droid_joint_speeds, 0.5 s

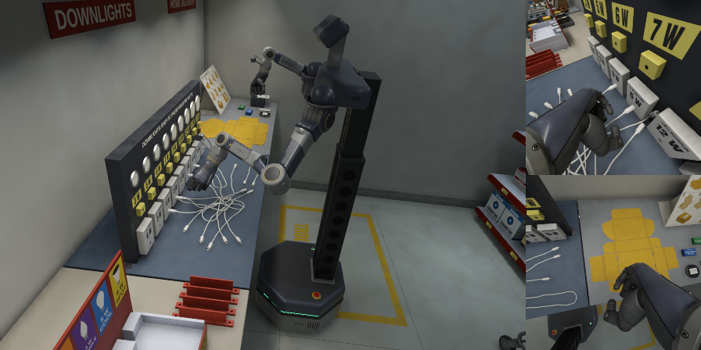R joints 92 88 -68 101 97 -100 54, 357 -386 302, -27 51 -82, 69 -49 -53, 10, tips 17 29 106, 18 65 108, 6 43 75, -10 41 66, -21 39 59. L joints 52 54 -89 94 17 -88 129, 557 271 96, 42 -21 -88, -20 -97 14, 12, tips 17 -28 107, 18 -66 108, 6 -43 74, -10 -40 66, -21 -39 60. Torso joints 644. Base. Camera 227 1400 850, 3 -86 -50, -99 -8 8

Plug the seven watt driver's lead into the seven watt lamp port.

[0.00, 0.00, 0.00, 0.00, 0.00, 0.00, 0.00, 0.90, 0.000, 0.000, 0.000, 0.000, 0.000, 0.000, 0.000, 0.000, 0.000, 0.000, 0.000, 0.000, 0.000, 0.000, 0.000, 0.11, -0.09, -0.34, 0.03, -0.34, 0.17, 0.04, 0.89, 0.000, -0.003, 0.001, -0.002, 0.002, 0.000, 0.000, 0.000, 0.000, 0.000, 0.000, 0.000, 0.000, 0.000, 0.000, 0.001, 0.000, 0.000, 0.000]
